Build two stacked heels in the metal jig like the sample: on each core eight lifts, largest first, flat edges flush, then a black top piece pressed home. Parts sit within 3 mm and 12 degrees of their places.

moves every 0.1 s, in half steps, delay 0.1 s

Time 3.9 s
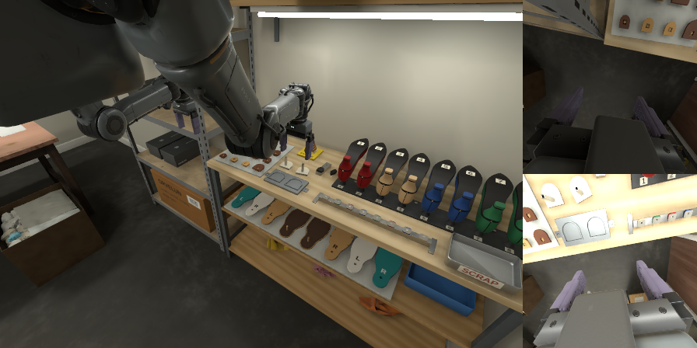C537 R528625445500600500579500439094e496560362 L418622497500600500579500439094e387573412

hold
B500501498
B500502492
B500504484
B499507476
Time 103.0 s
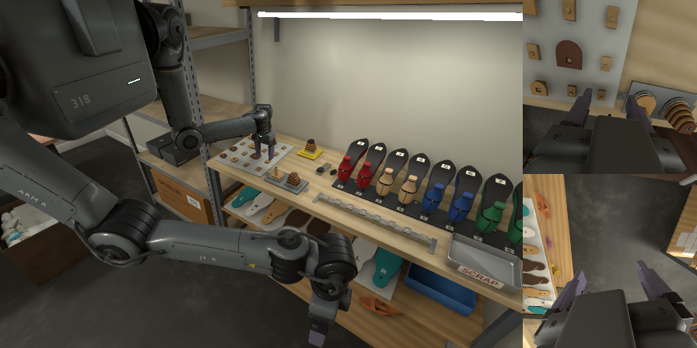C537 R530652314500600500464500407094e440587322 L498661501500600499581500442063e432604447

L457518578503498500500
L467516562
L477518540
L489520521
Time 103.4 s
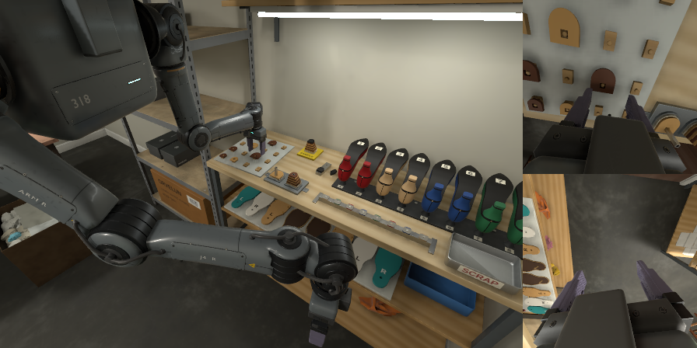C537 R530652314500600500464500407094e440587322 L489665518500600500582500443063e439603448

L497518508
L500512503
hold
hold
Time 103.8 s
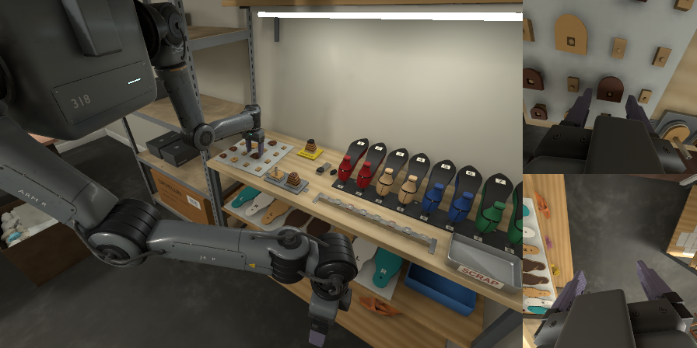C537 R530652314500600500464500407094e440587322 L487669521500600500582500443063e441603448

hold
L500510500
L500518500
L500520497
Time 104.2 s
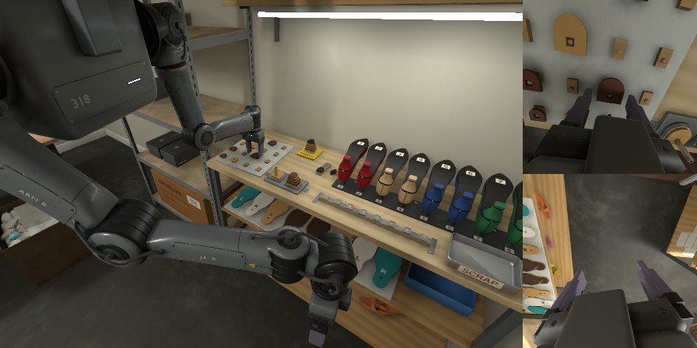C537 R530652314500600500464500407094e440587322 L487670521500600500582500443063e442603448

L501518499
L500512500
L500504500500498500500
L500500500
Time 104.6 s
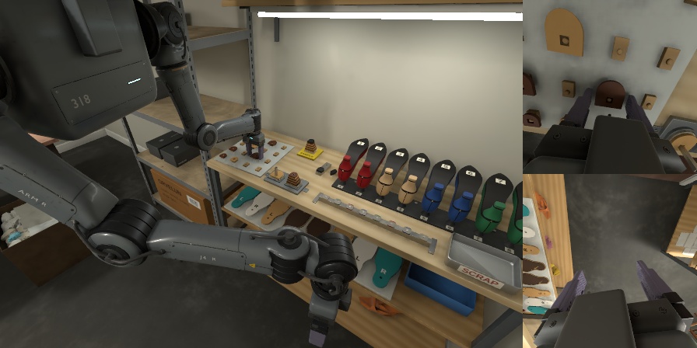C537 R530652314500600500464500407094e440587322 L487674521500600500582500443063e444603447

hold
L500498500500500500460
L500498500500500500460
L500500500500500500460
hold
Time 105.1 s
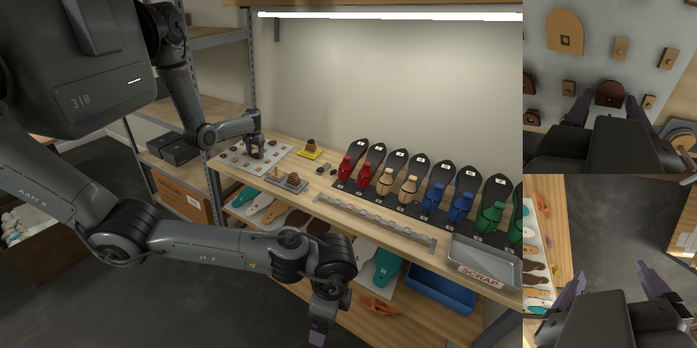C537 R530652314500600500464500407094e440587322 L487673521500600500583500444063e444603447

L500500500500500500460
L500500500500500500490
L500498500500500500490
L499488501500500500490
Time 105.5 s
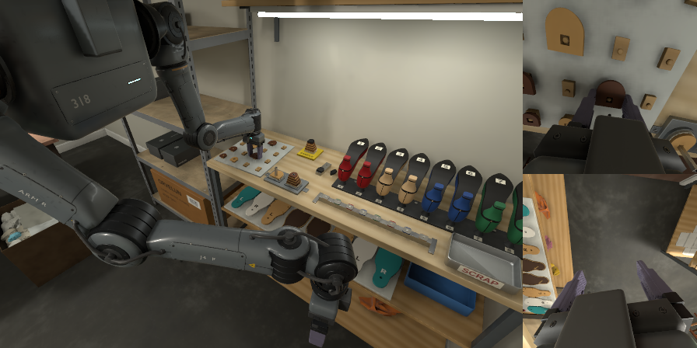C537 R530652314500600500464500407094e440587322 L487673521500600500583500444049e444603447

L500478500
L506470489
L517466471500502500500
L530470444
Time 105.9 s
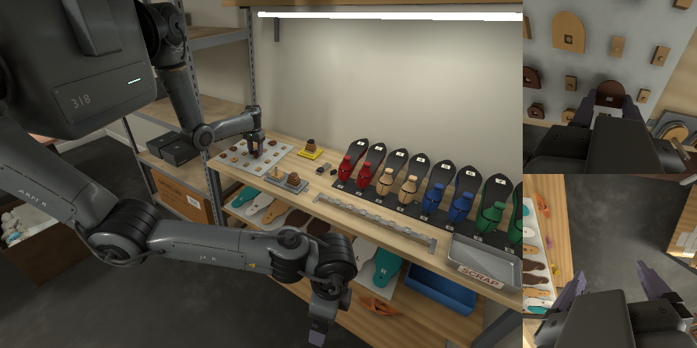C537 R530652314500600500464500407094e440587322 L488668519500600501583500444049e441603447

L543474422499502501500
L549476411
L550474412499504499500
L550476412499504499500e482498516
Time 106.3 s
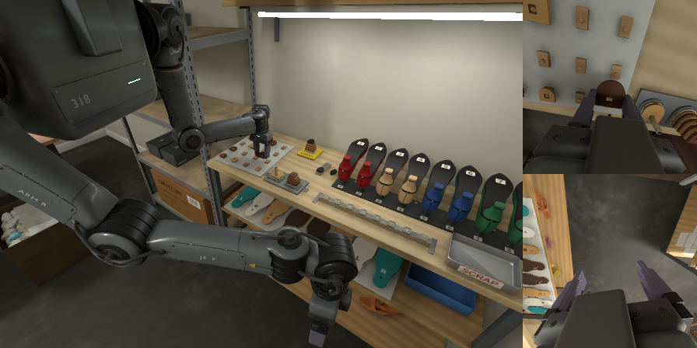C537 R530652314500600500464500407094e440587322 L498662502499600500582501442049e433604447

L549478411
L544486417500502500500
L541494429499504499500
L531500445
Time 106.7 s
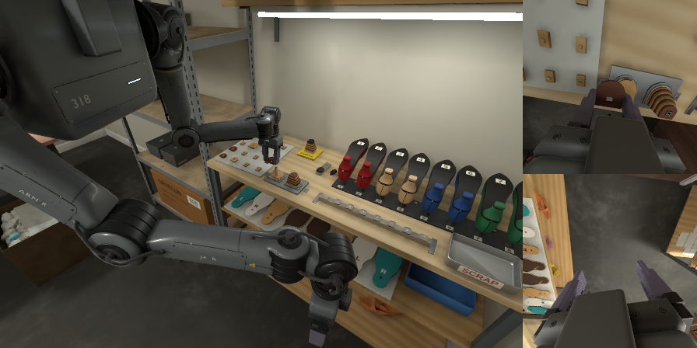C537 R530652314500600500464500407094e440587322 L508658483500600501580501440049e430603451

L522502464
L511506482
L503510495
L500512500
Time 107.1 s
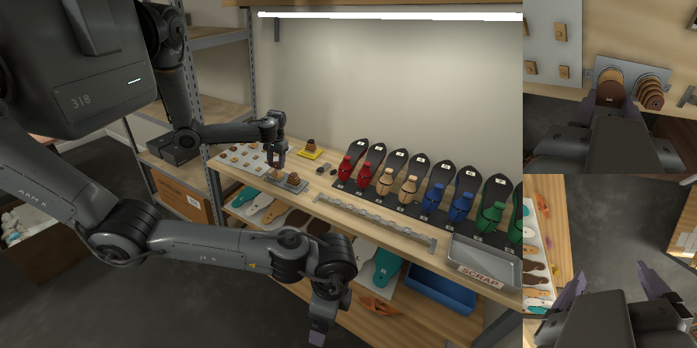C537 R530652314500600500464500407094e440587322 L512659476500600500580500440049e432604450

L500512500
hold
hold
hold
